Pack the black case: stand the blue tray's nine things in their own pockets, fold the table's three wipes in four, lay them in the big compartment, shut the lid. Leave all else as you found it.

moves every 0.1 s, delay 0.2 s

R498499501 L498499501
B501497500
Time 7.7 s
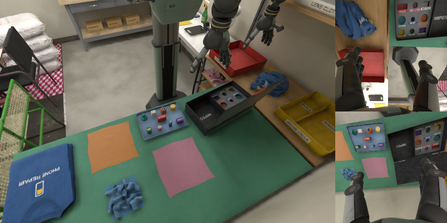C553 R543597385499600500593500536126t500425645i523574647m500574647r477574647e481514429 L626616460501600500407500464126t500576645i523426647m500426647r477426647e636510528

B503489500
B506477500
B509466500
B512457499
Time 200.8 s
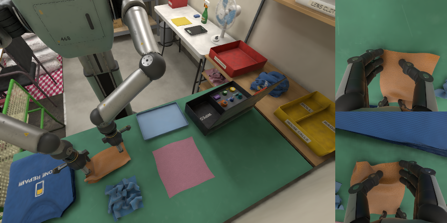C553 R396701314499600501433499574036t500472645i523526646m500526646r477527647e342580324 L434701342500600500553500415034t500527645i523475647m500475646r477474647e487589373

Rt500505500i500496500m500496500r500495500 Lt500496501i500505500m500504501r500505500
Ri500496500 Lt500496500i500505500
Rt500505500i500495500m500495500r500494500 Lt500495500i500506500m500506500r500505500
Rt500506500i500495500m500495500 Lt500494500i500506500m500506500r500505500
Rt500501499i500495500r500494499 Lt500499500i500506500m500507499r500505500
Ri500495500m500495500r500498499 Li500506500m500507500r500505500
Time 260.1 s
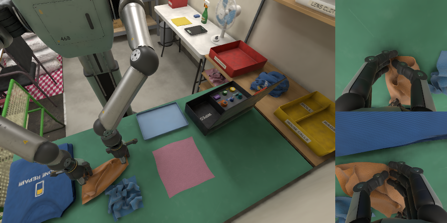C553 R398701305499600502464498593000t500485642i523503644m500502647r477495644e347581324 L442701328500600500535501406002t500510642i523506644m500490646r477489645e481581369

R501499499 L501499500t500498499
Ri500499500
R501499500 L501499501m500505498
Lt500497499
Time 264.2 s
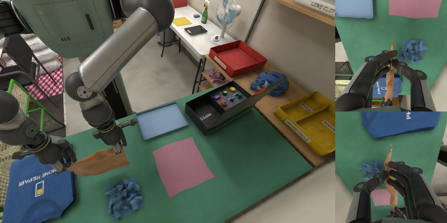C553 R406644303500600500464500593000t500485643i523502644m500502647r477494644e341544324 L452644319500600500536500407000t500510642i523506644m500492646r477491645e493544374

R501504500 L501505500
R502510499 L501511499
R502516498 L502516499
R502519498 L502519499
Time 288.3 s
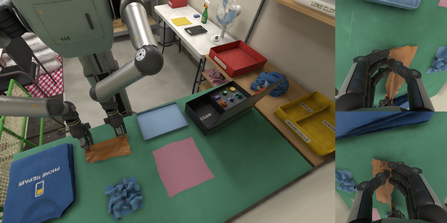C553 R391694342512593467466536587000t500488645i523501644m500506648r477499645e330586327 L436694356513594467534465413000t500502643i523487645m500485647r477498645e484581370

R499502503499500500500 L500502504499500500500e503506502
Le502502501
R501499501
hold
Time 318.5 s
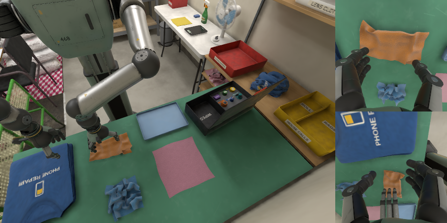C553 R374666326500600500464500593070t500455645i523542647m500542647r477542647e308564331 L422681338499600500593501537100t500560645i523442647m500442647r477442647e482582370

L503490497
hold
hold
L500500503t500499500i500499500
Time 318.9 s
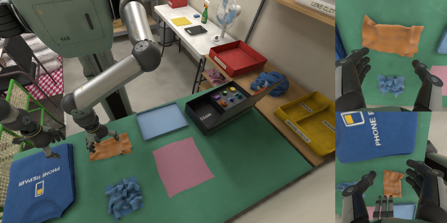C553 R374666326500600500464500593070t500455645i523542647m500542647r477542647e308564331 L424674335499600500593501537100t500560645i523442647m500442647r477442647e483575369

L498503507499500500500t500495500i500502500m500503500r500503500
L497508511t500492500i500506500m500507500r500506500
L495512516498500499500t500489500i500509500m500510500r500509500
L493515520497500499500t500491500i500511500m500511500r500511500
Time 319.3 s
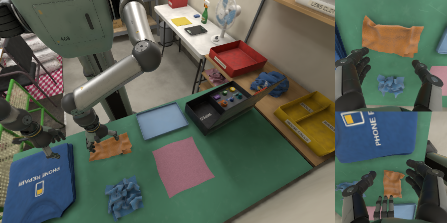C553 R374666326500600500464500593070t500455645i523542647m500542647r477542647e308564331 L423675336499600499593502538099t500559645i523442647m500442647r477443647e483576369

L492517521497500499500t500493500i500509500m500504500r500504500
L493517521497499499500t500495500i500504500m500505500r500504500
L493517520t500504500i500499500m500501500r500500499
L494518519498500500500t500501500i500501500m500504500r500504500
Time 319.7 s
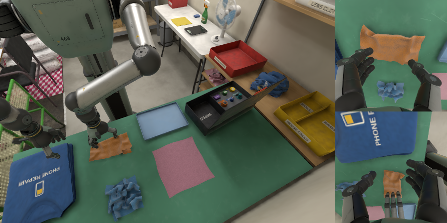C553 R374666326500600500464500593070t500455645i523542647m500542647r477542647e308564331 L420681343500600496593501538078t500549645i523453647m500453647r477453647e482581370

L496519515t500503500m500501500r500501500
L497518511499500500500t500497500m500502500r500502500
L498514507e495508501
L499510505t500491500i500503500m500504500r500504500e496503500
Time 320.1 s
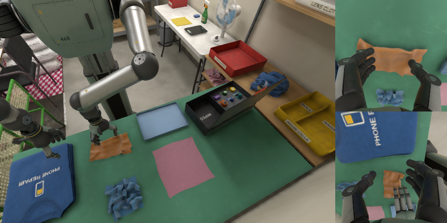C553 R373666326500600500464500593070t500455645i523542647m500542647r477542647e308564331 L417690350501600493592502538077t500550645i523454647m500456647r477455647e480587371

Lt500497500i500501500m500501500r500501500e498502500
Lt500497500i500502500m500502500r500502500
Lt500501500i500500499m500498500r500499500
hold
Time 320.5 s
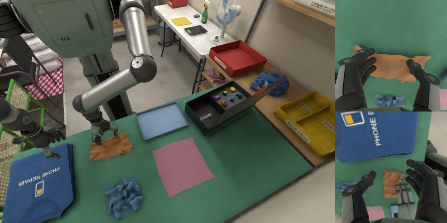C553 R374666326500600500464500593070t500455645i523542647m500542647r477542647e308564331 L416695352501600493592501538069t500545645i523456647m500458647r477457647e479590371

Li500499500
hold
L500501501
L500505502
L500509503
L500511503500501500500
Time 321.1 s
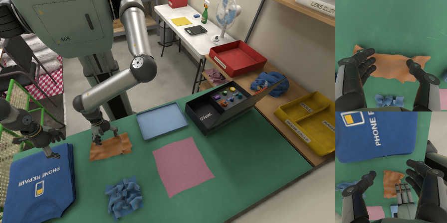C553 R374666326500600500464500593070t500455645i523542647m500542647r477542647e308564331 L416695352501600493592502538072t500545645i523456647m500456647r477456647e479590371

L500511503
L500507503
Lm500502500
hold
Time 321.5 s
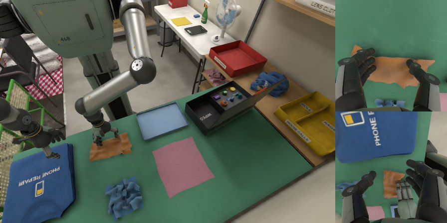C553 R373666326500600500464500593070t500455645i523542647m500542647r477542647e308564331 L416700353501600493593501537073t500545645i523456647m500455647r477456647e478593372

hold
Lt500501499
Lr500499500
L501500501m500501500
hold
L501501501
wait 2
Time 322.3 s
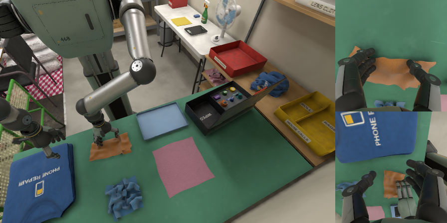C553 R374666326500600500464500593070t500455645i523542647m500542647r477542647e308564331 L416700353501600493593501537072t500546644i523456647m500456647r477456647e478593372

Lt500500501
L500500501
hold
L501501501
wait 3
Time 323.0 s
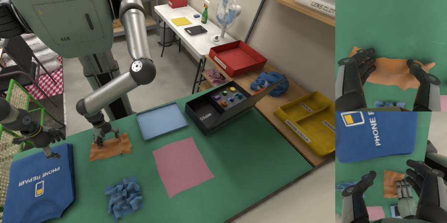C553 R374666326500600500464500593070t500455645i523542647m500542647r477542647e308564331 L416701353501600493593502537072t500546645i523456647m500456647r477456647e478593372

L501500501502500501500
L501500501505500502500
hold
L500501501502500500500
hold
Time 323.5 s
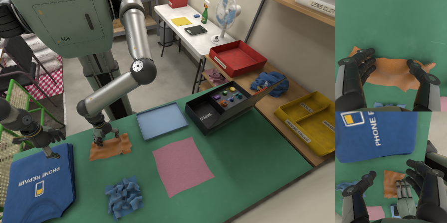C553 R374666326500600500464500593070t500455645i523542647m500542647r477542647e308564331 L416701353499600497593502537072t500546645i523456647m500456647r477456647e478594372

Lm500501500r500501500
L501500501t500499499
hold
hold
hold
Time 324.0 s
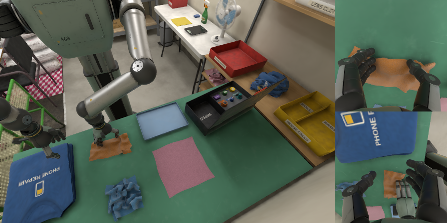C553 R374666326500600500464500593070t500455645i523542647m500542647r477542647e308564331 L416701353499600498593501537071t500545645i523456647m500456646r477456646e478594372

Lt500499500m500501500
Lt500496501i500504500m500504500r500504500
Lt500492501i500507500m500508500r500508500
L501501501t500490500i500510499m500511500r500511500
Lt500488500i500511500m500512500r500512500
L501501502t500488500i500512500m500512500r500512500
Lt500488500i500512500m500512500r500512500
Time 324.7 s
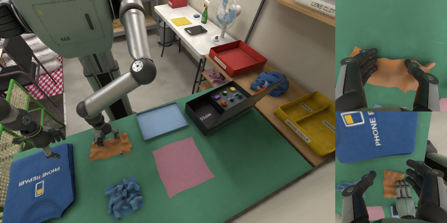C553 R373666326500600500464500593070t500455645i523542647m500542647r477542647e308564331 L416701353499600498593502537062t500539645i523463646m500460647r477462647e478594372

Lt500493500i500505500m500512500r500511500
L501501501t500499500i500505500m500501500r500505500
L501501501t500499500i500501500m500501500r500501500
Lt500493498i500504499m500504499r500502499
